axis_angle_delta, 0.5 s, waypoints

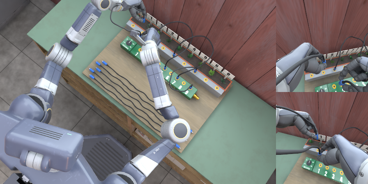R 644 154 202, -1 57 -82, 100 1 0, 1, tips 15 35 125, 16 58 126, 7 45 63, -10 43 56, -22 42 51. L 715 206 218, 4 -58 -81, -100 -8 0, 1, tips 15 -36 124, 16 -59 126, 6 -45 63, -10 -43 56, -22 -42 51. Base. Camera 170 -211 1363, 21 17 -96, 64 -77 1

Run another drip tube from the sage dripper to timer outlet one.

right position: 0.0 0.0 -9.4; rotation: -0.58 0.52 -0.63 0.1; gripper: 0.0; thumb: 0.2 0.9 -0.2; index: 0.1 -0.9 -0.3; middle: 0.0 0.0 0.1; ring: 0.0 0.0 0.0; little: 0.0 -0.1 0.1
left position: 0.0 0.0 -8.2; rotation: 0.40 0.09 0.91 0.1; gripper: 0.1; thumb: 0.1 -0.7 -0.2; index: 0.1 0.9 -0.2; ring: 0.0 0.0 0.0; little: 0.0 0.0 0.0
